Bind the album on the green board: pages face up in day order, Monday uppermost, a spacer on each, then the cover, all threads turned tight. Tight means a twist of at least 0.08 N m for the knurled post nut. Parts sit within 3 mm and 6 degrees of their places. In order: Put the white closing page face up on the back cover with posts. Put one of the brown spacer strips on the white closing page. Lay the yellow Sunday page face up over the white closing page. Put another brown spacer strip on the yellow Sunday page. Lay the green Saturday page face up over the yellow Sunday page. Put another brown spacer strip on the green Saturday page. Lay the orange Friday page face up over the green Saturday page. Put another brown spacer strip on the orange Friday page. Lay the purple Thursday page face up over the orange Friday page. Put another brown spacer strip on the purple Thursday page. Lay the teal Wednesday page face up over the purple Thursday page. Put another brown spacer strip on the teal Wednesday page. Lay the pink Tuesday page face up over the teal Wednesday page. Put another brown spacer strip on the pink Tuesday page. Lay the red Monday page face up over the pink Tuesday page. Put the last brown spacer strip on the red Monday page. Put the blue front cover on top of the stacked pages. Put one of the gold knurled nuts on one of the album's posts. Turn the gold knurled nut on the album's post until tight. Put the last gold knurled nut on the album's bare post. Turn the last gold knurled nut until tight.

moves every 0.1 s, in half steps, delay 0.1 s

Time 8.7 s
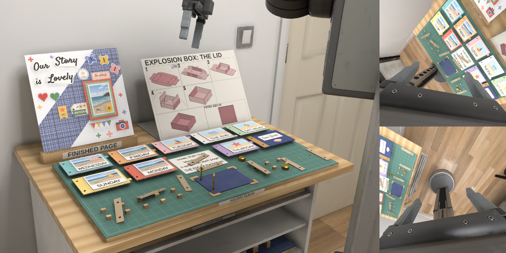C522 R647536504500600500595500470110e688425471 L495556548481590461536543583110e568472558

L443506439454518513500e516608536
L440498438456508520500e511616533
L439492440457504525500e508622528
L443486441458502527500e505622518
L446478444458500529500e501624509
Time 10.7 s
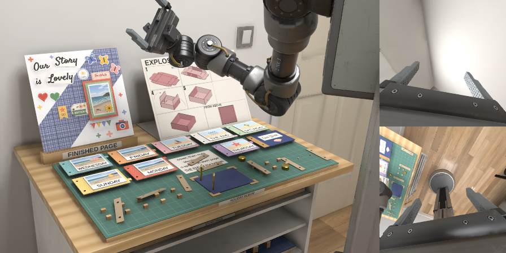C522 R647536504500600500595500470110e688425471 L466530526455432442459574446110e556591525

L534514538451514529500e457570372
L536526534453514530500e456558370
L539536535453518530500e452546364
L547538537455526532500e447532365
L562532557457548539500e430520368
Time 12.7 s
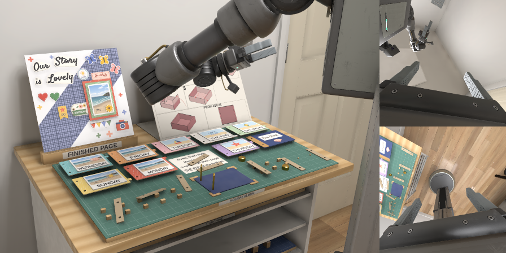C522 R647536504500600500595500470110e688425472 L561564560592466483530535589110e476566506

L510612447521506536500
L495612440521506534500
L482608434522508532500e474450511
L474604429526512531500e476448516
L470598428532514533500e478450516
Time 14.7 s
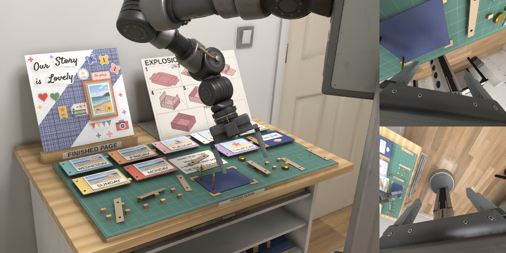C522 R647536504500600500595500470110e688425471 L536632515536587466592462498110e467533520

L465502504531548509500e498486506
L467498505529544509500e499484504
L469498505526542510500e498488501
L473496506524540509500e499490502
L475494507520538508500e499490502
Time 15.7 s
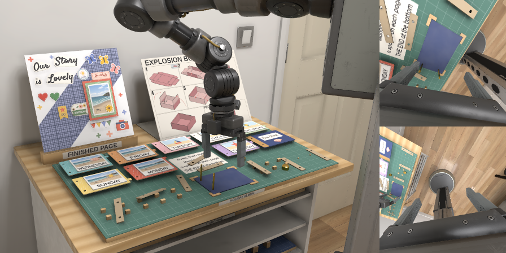C522 R647536504500600500595500470110e688425471 L522630518506599492568490427110e466527521

L488492505509520505500e502494501
L490492505509516505500
L493494504507514504500
L495496503505510504500
L498498501504508501500
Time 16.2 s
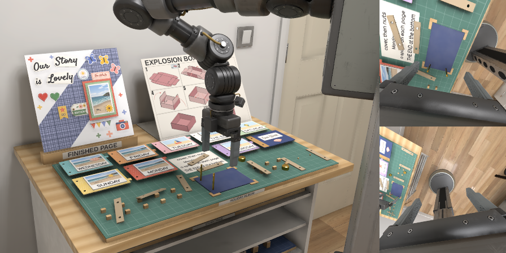C522 R647536504500600500595500470110e688425471 L520628520501600499556499417110e466526521

hold
hold
L500498500
hold
hold
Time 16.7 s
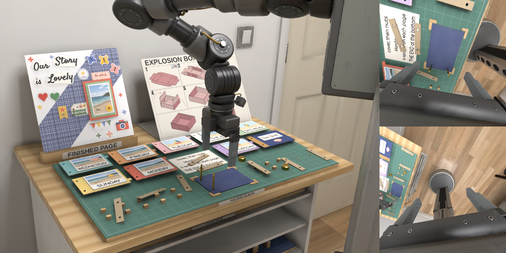C522 R647536504500600500595500470110e688425471 L519628520500600500554500416110e465526520

hold
L498500512
L498500529
L498500556
L497500579
L495500599
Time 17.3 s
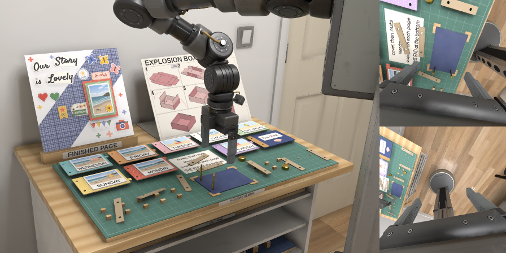C522 R647536504500600500595500470110e688425471 L519628527501600500554500416110e466526523

L492500608
L492500615e526496539
L493498613
L493498613
L493500611
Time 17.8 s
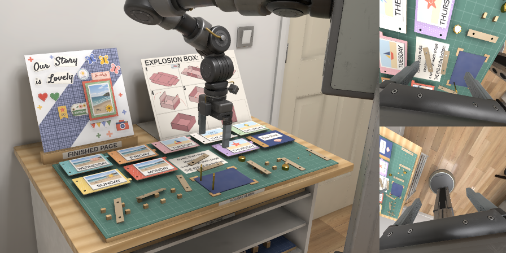C522 R647536504500600500595500470110e688425471 L517628555501600500554499416110e473525532

L493500613
L493500613
L493502613
L493508611
L494522596
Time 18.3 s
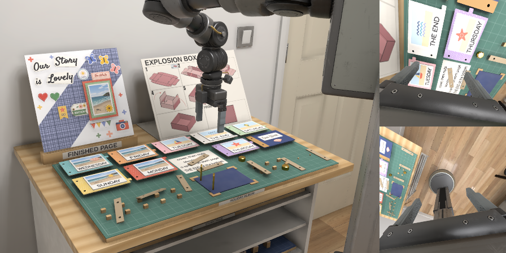C522 R647536504500600500595500470110e688425471 L516628584501600499554499416110e485528544

L495536578
L496542547501500502500
L497538522
L496528505
L498518499
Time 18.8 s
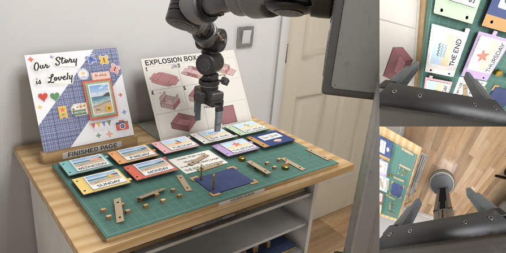C522 R647536504500600500595500470110e688425471 L515637598500600500554500416110e496534551

hold
hold
hold
L500510500
L500520500
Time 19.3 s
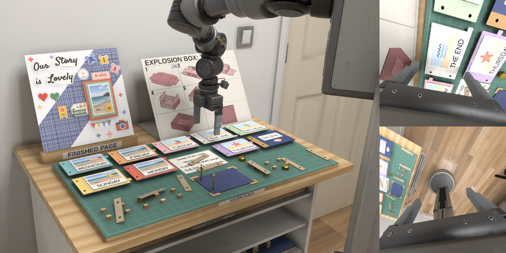C522 R647536504500600500595500470110e688425471 L515638598500600500554500416110e496535551

L501532498
L501536498
L501532498
L500520500
hold
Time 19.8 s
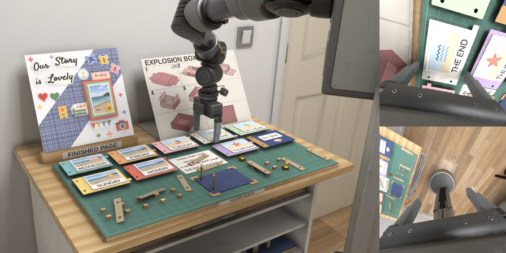C522 R647536504500600500595500470110e688425471 L515646598500600500554500416110e500540551

L500502500
hold
L500500500500500500478
hold
hold
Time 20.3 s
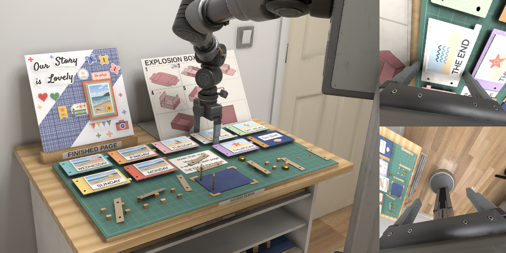C522 R647536504500600500595500470110e688425471 L514647598500600500554500416093e500540551

hold
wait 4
L502488501
L501472498
L500450492
L501436482e460452488
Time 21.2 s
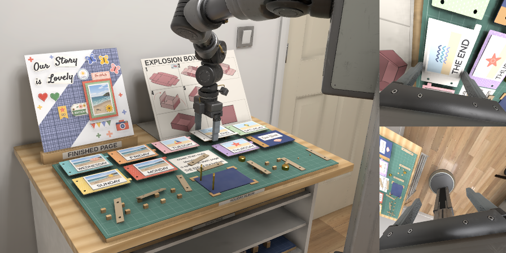C522 R647536504500600500595500470110e688425471 L515642598500600500554500416093e497537551

L502436459
L503450436
L503470413
L506486399
L507496389
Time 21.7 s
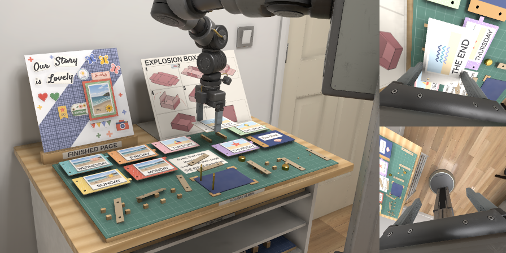C522 R647536504500600500595500470110e688426471 L515631581500600501554501416093e482528542

L507498387
L507500387
L509500390
L509500390
L507500387
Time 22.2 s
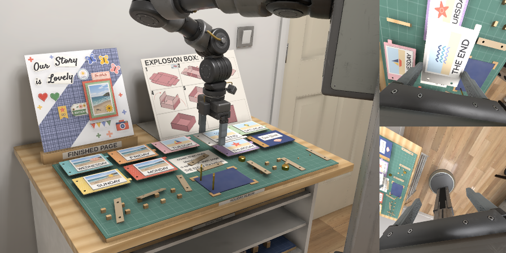C522 R647536504500600500595500470110e688426471 L517630552500600500554501416093e472527530

L507500389
L507502389
L506502397e485498474
L507506410e489500482
L505510437
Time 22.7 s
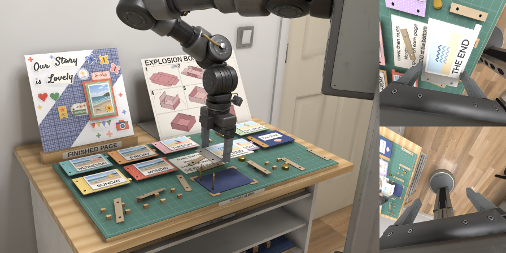C522 R647536504500600500595500470110e688425471 L519631526500600500554501416093e467527522

L502516461
L501516482
L502514494
hold
hold
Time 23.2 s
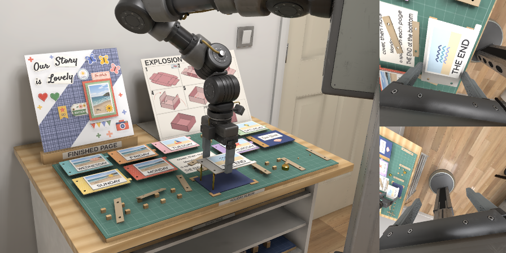C522 R647536504500600500595500470110e688425471 L519634521500600500554500416093e467529522

hold
L500502500
L500506500500498500500
L500510500
L500512500
L500520500
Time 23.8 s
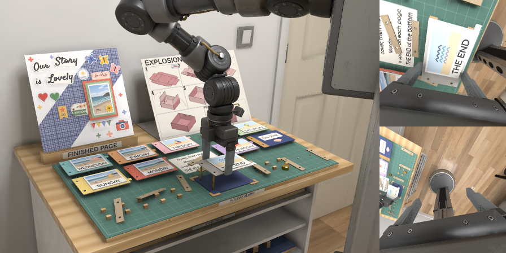C522 R647536504500600500595500470110e688425471 L519636521500600500555500416093e467530522

L500528500
L500534500
L500538500
L501536498
L501530498
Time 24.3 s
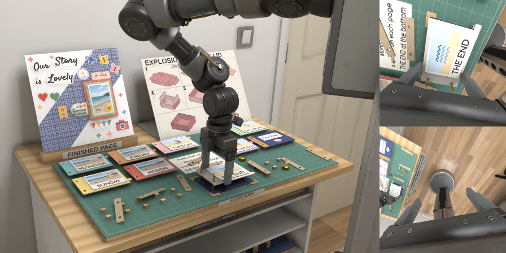C522 R647536504500600500595500470110e688425471 L519645521500600500555500416093e469535523

L500520500
L500512500500500500517
hold
hold
hold
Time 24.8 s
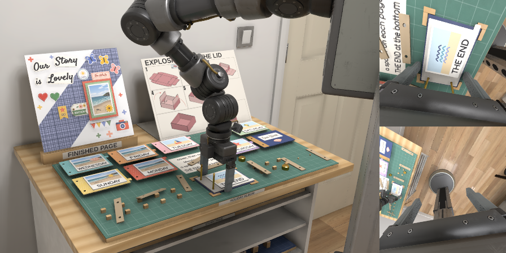C522 R647536504500600500595500470110e688425471 L519648521500600500555500416110e470537524

L500500500
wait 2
L500486500
L500468500
L504444501
L513426506
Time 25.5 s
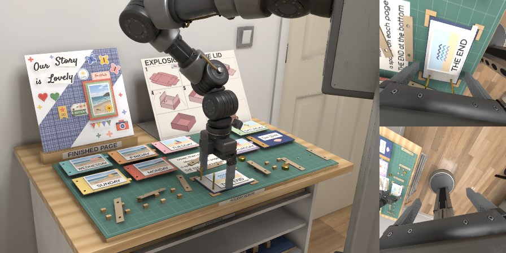C522 R647536504500600500595500470110e688425471 L519642521500600500555500416110e468533523

L536430519
L560450531e540502560
L587474545
L600490556
L607500560
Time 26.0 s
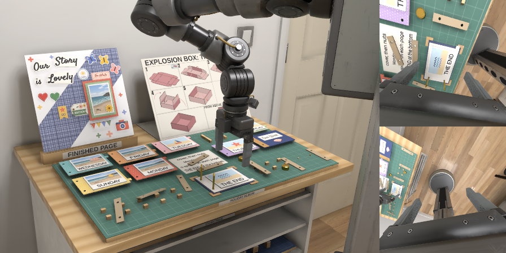C522 R647536504500600500595500470110e688425471 L535631529500600500555500416110e480535537

L606500557500502500500
L606500555
L605500555
L606500555e609502560
L605502555e611490555
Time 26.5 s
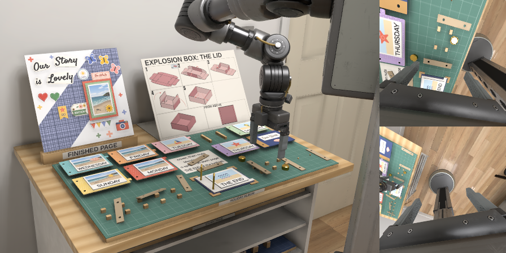C522 R647536504500600500595500470110e688425471 L562631543500600500554500416110e507539556

L601508554e607490545
L588516548e593498531
L561526533
L534530519
L513526506
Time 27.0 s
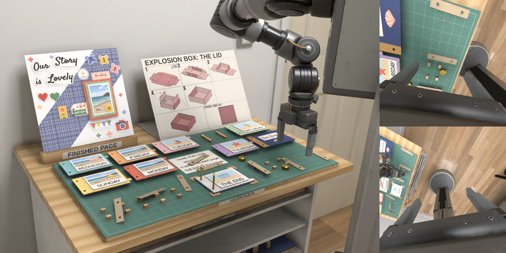C522 R647536504500600500595500470110e688425472 L581636554500600500554500416110e527540563

L504516501
L498508499
hold
L500500500
hold
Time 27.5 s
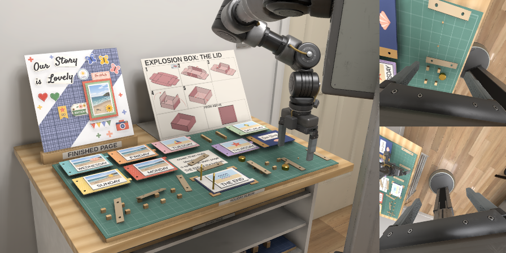C522 R647536504500600500595500470110e688425471 L581638554500600500554500416110e528541562

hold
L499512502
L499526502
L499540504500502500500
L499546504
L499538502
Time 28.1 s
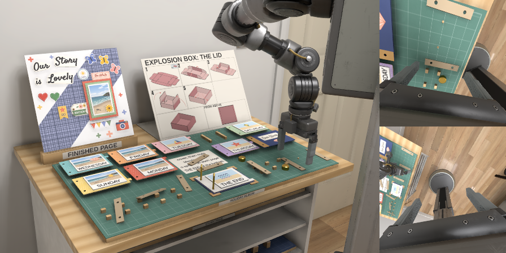C522 R647536504500600500595500470110e688425471 L581644555500600500554500416110e529545561

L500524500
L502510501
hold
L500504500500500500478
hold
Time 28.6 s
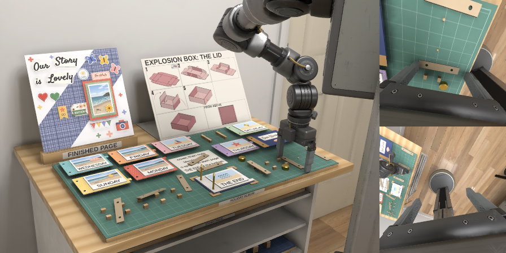C522 R647536504500600500595500470110e688425472 L581648555500600501554501416110e529547560

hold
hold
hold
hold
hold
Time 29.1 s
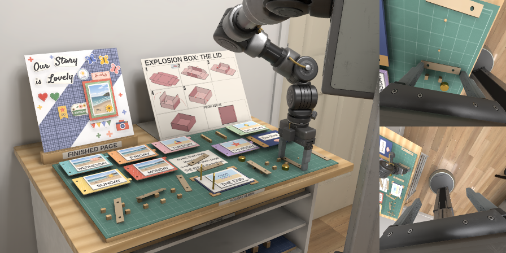C522 R647536504500600500595500470110e688425472 L581648555499600502554502416089e529547560

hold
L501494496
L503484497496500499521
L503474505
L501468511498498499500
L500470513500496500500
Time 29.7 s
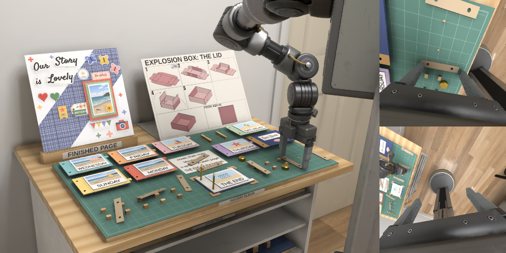C522 R647536504500600500595500470110e688425471 L582645556500600500554500416099e529545561

L499476510500496500500
L500488506
hold
hold
hold
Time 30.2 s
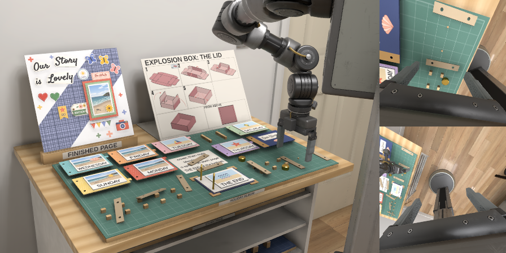C522 R647536504500600500595500470110e688425471 L582641558500600500555500417110e528542562

L500508500
L500520500
L500530500
L500534500
L501530498
L500520500
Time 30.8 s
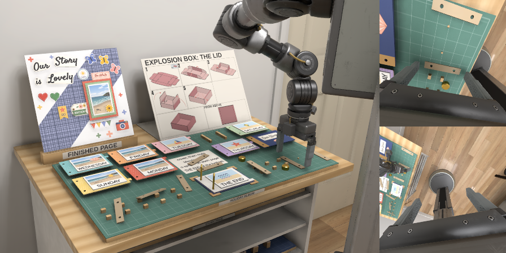C522 R647536504500600500595500470110e688425471 L581647558500600500555500417110e529547560

hold
hold
hold
L500500500500498500478
hold
L500500500500500500500
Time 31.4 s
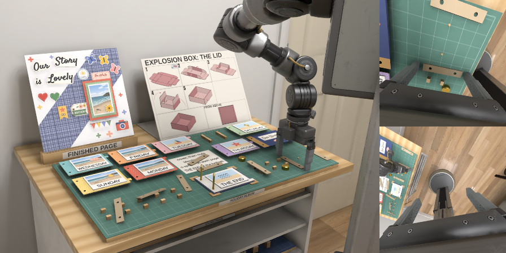C522 R647536504500600500595500470110e688425471 L581649558500600500556500417110e529547560

hold
hold
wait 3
L501488498
L499472498
L495448496
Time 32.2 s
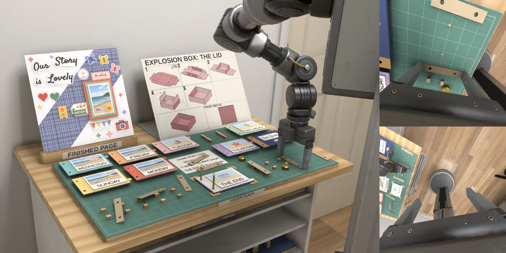C522 R647536504500600500595500470110e688425471 L582647558500600500556500417094e529546561

L486430492
L468428482
L449442470e448460499
L427466457e431472487
L413484448e418484475
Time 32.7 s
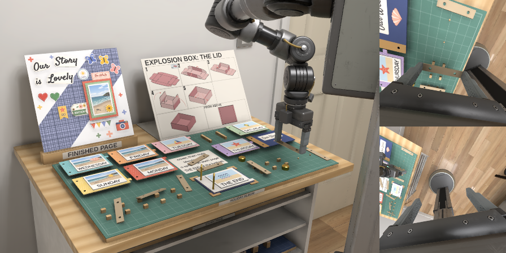C522 R647536504500600500595500470110e688425471 L574632553500600501556500417094e518536561

L403494441
L402498439
L402502439
L403502441500502500500
L403500441
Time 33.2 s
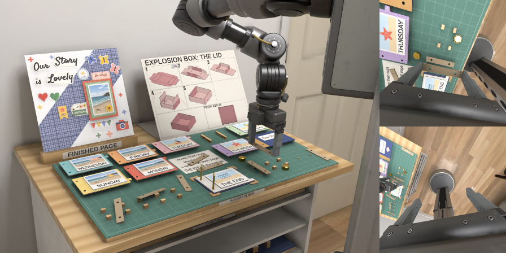C522 R647536504500600500595500470110e688425472 L549631538500600500556500417094e493535548

L403500441
L401500441
L403500441
L408500445
L419504450
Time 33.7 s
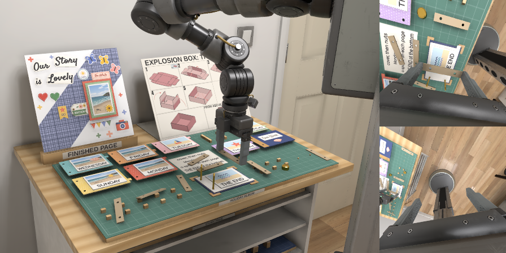C522 R647536504500600500595500470110e688425472 L524631523500600500555500416094e468528525

L440508463
L461512476
L482514490
L493512496
L500508500
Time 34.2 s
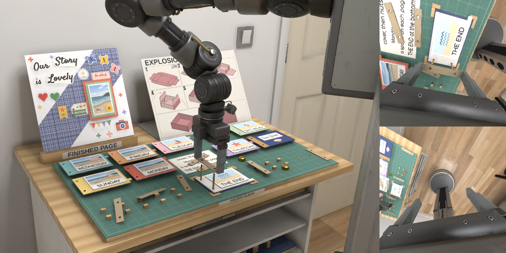C522 R647536504500600500595500470110e688425471 L513633517500600500555500416094e462525515

hold
hold
hold
L500502500
L500504500500502500500
L500508500
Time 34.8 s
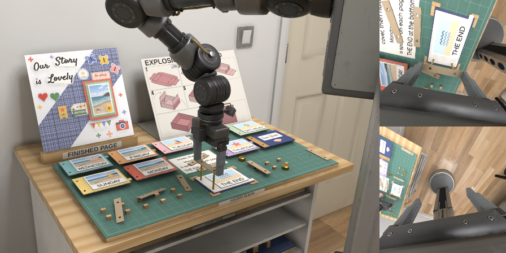C522 R647536504500600500595500470110e688425472 L512634517500600500555500416094e462525515

L500512500
L500520500
L502528499
L502536501
L502540501
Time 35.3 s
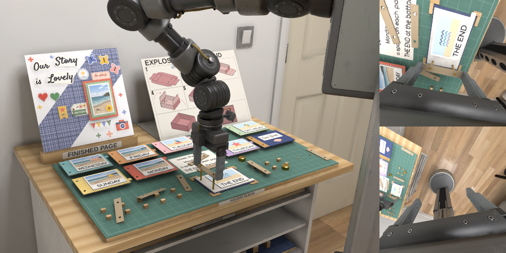C522 R647536504500600500595500470110e688425472 L513639516500600500554500416094e464528517

L500538500e515520519
L500530500e512514516
L499520502e508510509
L501512498500500500517
hold
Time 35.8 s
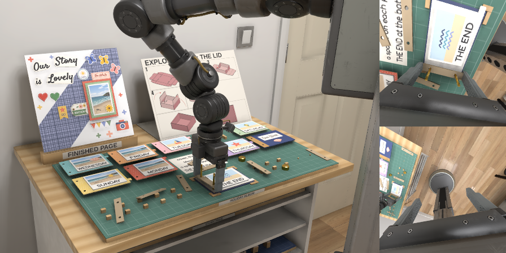C522 R647536504500600500595500470110e688425471 L513647517500600500554500416093e467532520

hold
hold
hold
hold
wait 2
L500486500
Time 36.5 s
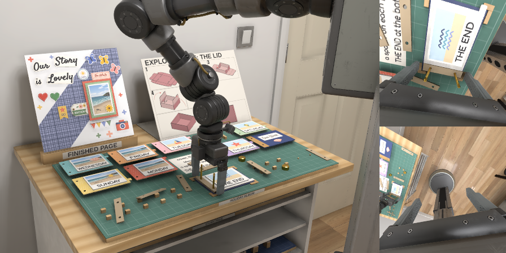C522 R647536504500600500595500470110e688425472 L513647517500600500554500416110e467532520

L498470499
L496442501
L492424500
L474432496
L452454494
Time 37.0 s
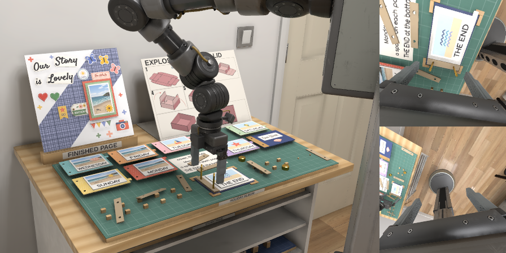C522 R647536504500600500595500470110e688425472 L511635517500600501554500416110e461523513

L421478491
L400494492
L384500490
L382500489e480456429
L380498489e486462435
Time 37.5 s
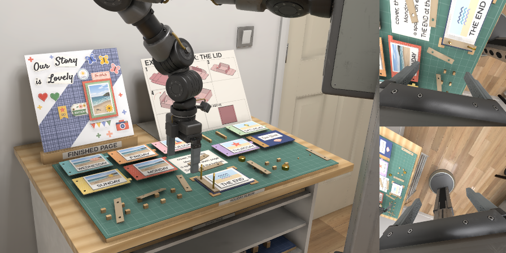C522 R647536504500600500595500470110e688425471 L489631515500600500554500416110e454510495

L382498489e491468447
L380500490e495478461
L381500491
L382500489
L382502489
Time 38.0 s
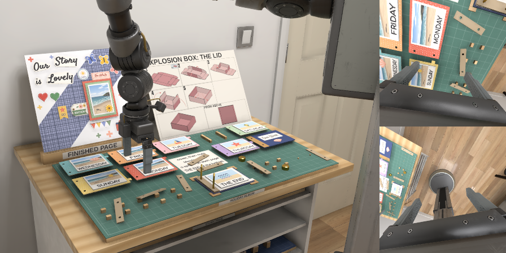C522 R647536504500600500595500470110e688425471 L458631512500600500554500416110e453504486

L388510491
L400518491
L432526496
L459530498
L484526499
